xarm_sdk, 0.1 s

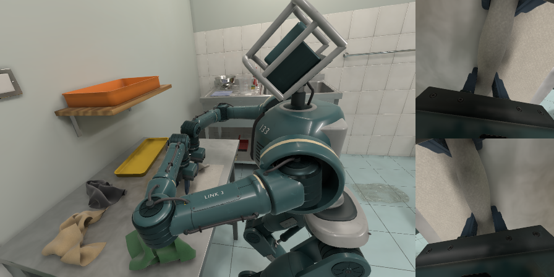R 427 -48 841, 13 1 -99, 99 -2 13, 30. L 425 69 840, 13 0 -99, -99 1 -13, 30. Base. Camera 121 606 1330, 28 -86 -42, -96 -26 -10
right.set_servo_cartesian([427.4, -48.5, 840.8, 172.6, -0.8, 89.2])
right.set_gripper_position(231)
left.set_servo_cartesian([425.4, 68.5, 840.2, -172.8, 0.0, -90.7])
left.set_gripper_position(231)
base.move(0.0, 0.0, 0.0)

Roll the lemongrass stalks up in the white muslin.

right.set_servo_cartesian([428.4, -48.5, 842.6, 168.1, -0.5, 89.2])
right.set_gripper_position(220)
left.set_servo_cartesian([425.5, 68.5, 842.1, -168.8, -0.2, -90.7])
left.set_gripper_position(218)
base.move(0.1, 0.1, 0.0)
